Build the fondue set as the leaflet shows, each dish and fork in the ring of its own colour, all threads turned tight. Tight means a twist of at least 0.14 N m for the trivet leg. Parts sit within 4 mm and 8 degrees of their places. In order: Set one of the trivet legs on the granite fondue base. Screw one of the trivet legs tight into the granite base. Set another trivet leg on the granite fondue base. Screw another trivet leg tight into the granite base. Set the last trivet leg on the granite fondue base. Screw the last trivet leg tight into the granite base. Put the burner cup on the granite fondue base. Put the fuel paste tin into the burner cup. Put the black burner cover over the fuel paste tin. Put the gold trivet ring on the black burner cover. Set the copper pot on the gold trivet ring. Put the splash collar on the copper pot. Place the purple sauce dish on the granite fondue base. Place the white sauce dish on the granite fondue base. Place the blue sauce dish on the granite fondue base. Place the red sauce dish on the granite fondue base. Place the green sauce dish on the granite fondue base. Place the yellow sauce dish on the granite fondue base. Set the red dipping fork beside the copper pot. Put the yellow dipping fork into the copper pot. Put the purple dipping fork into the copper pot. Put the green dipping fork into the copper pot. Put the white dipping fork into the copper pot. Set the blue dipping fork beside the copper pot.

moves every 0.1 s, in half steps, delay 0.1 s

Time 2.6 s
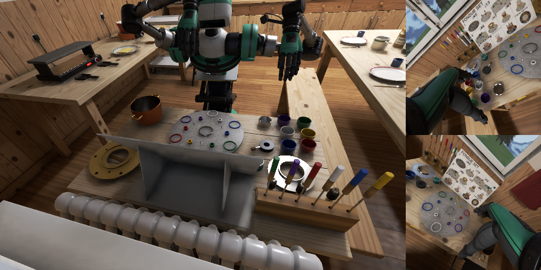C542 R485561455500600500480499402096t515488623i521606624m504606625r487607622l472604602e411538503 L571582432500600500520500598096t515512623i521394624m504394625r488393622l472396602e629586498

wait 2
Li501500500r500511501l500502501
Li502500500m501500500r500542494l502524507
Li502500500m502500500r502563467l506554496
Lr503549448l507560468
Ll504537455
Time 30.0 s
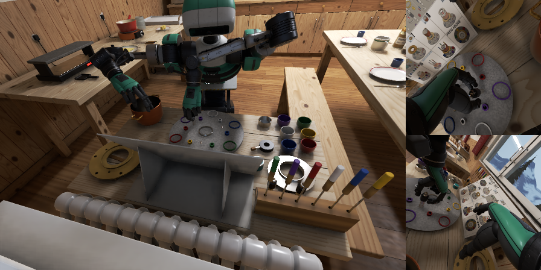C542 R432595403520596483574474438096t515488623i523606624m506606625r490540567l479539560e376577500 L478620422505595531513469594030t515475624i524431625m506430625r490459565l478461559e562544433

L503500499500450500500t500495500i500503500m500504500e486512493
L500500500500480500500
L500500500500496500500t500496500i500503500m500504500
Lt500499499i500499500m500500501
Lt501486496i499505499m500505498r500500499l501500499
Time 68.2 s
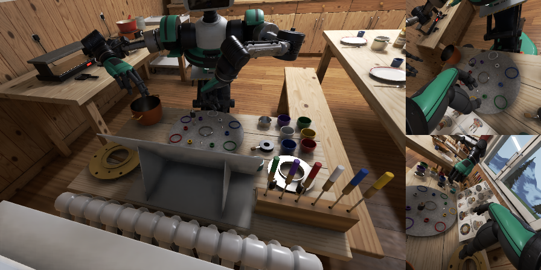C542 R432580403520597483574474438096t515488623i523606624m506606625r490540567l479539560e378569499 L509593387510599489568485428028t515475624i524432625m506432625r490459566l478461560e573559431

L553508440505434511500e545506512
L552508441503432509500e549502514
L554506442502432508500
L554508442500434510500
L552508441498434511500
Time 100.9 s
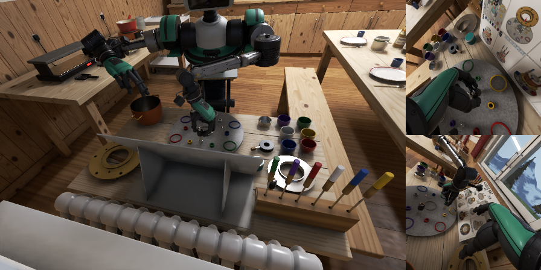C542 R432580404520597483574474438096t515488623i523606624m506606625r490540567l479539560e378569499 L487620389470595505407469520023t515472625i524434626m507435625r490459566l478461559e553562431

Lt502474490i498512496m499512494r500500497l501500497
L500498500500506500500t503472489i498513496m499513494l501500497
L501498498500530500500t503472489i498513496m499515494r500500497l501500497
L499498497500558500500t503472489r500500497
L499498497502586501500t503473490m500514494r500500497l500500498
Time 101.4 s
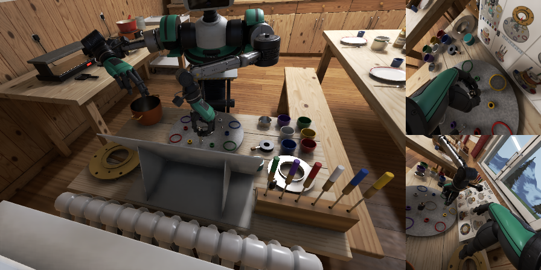C542 R432580404520597483574474438096t515488623i523606624m506606625r490540567l479539560e378569499 L487620389471595508409470528019t515470624i523436625m505435625r490460563l479461556e553561430

L498500496502604501500t502475491i499511497r500500497l500500498e542488499
L498500496499612502500t501477492i499510498m501512495l500500498
L495500497499614502500t501479493i499509498m500511496r500499497l500499498
L494500498500612500500t501481494i499507498m500510496e538500502
L494500498500612500500t501484495i499506498m500508497l500499499
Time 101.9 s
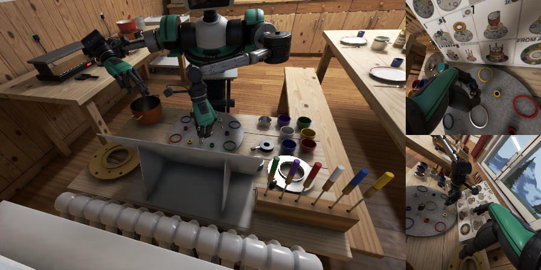C542 R432580404520597483574474438096t515488623i523606624m506606625r490540567l479539560e378569499 L487620389488595528464470588020t515470624i524436625m506435625r491459559l479460553e563560430

L493500500500614500500t501485496i499505499r499499498l500499499
L493500503500614500500t500486496i499504499m500507497e525512503
L493500503500614500500r499499499l500499499
L495500504500612500500r500499499
L497498505500612500500t501486496e497518501
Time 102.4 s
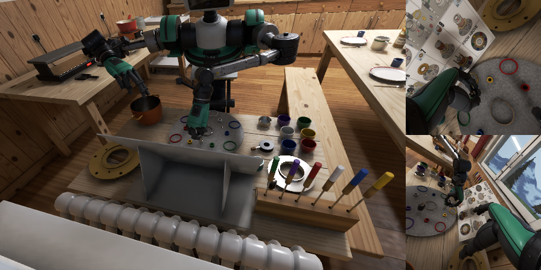C542 R432580404520597483574474438096t515488623i523606624m506606625r490540567l479539560e378570499 L487620389519595524556469577020t515471624i523436625m506435625r490458556l478459551e569562431

L497498505500614500500t501485495i500505499
L497498505500614500500
L498500506500614500500t500484495m500507497
L500500507500614500500e458510498
L500500507501614498500t500483495
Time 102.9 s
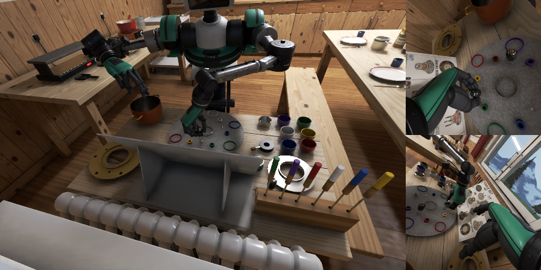C542 R432580404520597483574474438096t515488623i523606624m506606625r490540567l479539560e378569499 L486620389530595494594470484020t516471624i524436625m506436625r490457556l478458551e563568430

L502498508499614497500i499505498
L503500507499614497500
L504500505499614497500e448492501
L504498505499614497500t500481494i499506498m500508497
L505498503499616497500t500479493i499507498m500509497
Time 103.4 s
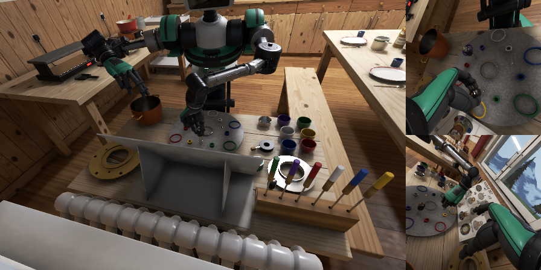C542 R432580404520597483574474438096t515488623i523606624m506606625r490540567l479539560e378569499 L486620390510595471536469412020t516471624i524436625m506436624r490457556l478458551e551567431

L506498502499612497500
L504498501498598496500i499508498m500509496e478486504
L504498501498580496500t500484495i499506499m500507497
L502498501498548496500t500495498i499502499m500503499
Lt500501500i500499500m500499500
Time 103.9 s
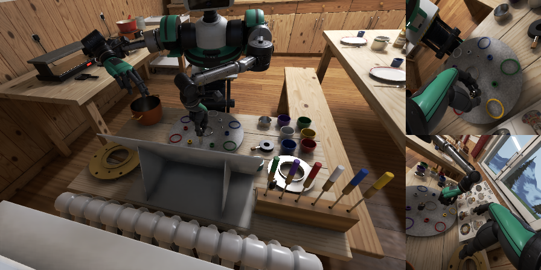C542 R432580404520597483574474438096t515488623i523606624m506606625r490540567l479539560e378569499 L487620390485595472458469415020t516471624i524436625m506436625r490457556l478458551e546566431

Lt500501500i500499500
L501498503498500499500t499502500i500498500m500497500
Lt499502500i500498500m500497500
Li500498500
Li500499500
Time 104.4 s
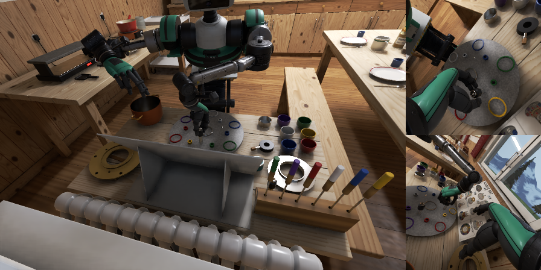C542 R432580404520597483574474438096t515488623i523606624m506606625r490540567l479539560e378569499 L486620390485595472455468417027t516474624i524433625m506432625r490457556l478458551e546565431

L501500498i500501500
hold
Lt500501500i499500500r500501502l500501502
Li500498500m500499500r500501503l500501503
Lt499501500r500502507l501502506
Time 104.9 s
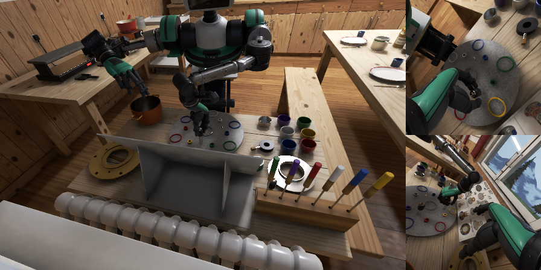C542 R432580404520597483574474438096t515488623i523606624m506606625r490540567l479539560e378569499 L487620390485595472455468417028t516475624i523433625m506432625r490458558l478459552e546565431

L500498500500496500500l500500504
L499498502500470500500m500499501r500500504l500500502
L498500503500440500500r500500502l500500502
L496500502500414500500r500500502e516504499
L496500499501398503500r500500502
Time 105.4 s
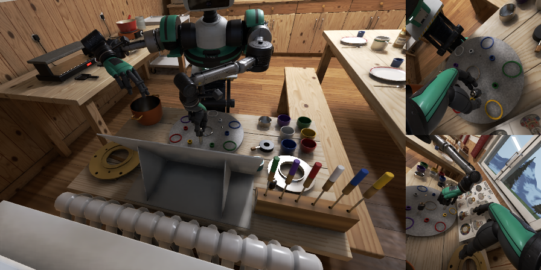C542 R432580404520597483574474438096t515488623i523606624m506606625r490540567l479539560e378569499 L487620390494595469480468407030t515475624i524431625m506430626r490460564l478460557e546566431

L494498498501388503500r500500502l500500501
L494500498501386503500e541508497
L495498497499386502500l501500501
L496498495499388502500
L498500496501388503500e553498497
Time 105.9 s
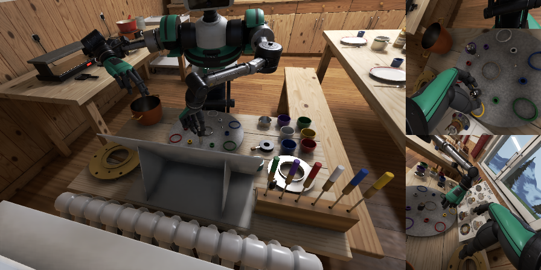C542 R432580404520597483574474438096t515488623i523606624m506606625r490540567l479539560e378569499 L486620389524595479574468440030t515476624i524431625m506430626r490460566l479460559e557568430

L498500496501388503500l500501501
L499500494501386503500
L499498494499386502500e539484503
L502498494499386502500
L503498495501388503500
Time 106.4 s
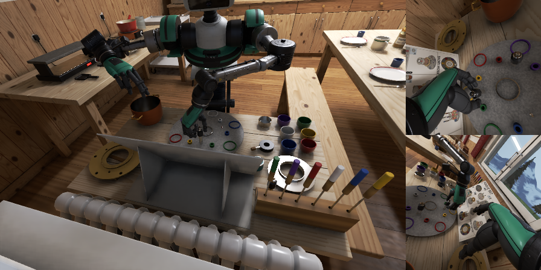C542 R432580404520597483574474438096t515488623i523606624m506606625r490540567l479539560e378569499 L486620389529595509590469531030t515476624i524431625m506430626r490460566l479461560e568565431

L505500496501388503500e512476501
L504500498502386501500
L504498498500386500500
L506500499500386500500e482484498
L506498499500386500500
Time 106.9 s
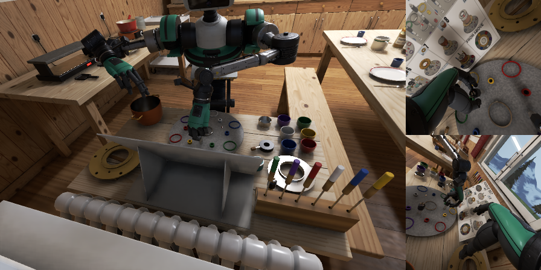C542 R432580404520597483574474438096t515488623i523606624m506606625r490540567l479539560e378569499 L487620389506595529522470593030t515476624i524431625m506430626r490460566l479461560e568560431

L506500502502386501500e468488497
L505498503502388501500
L505498503500388500500
L504500505501386498500e451506498
L504500505503388499500
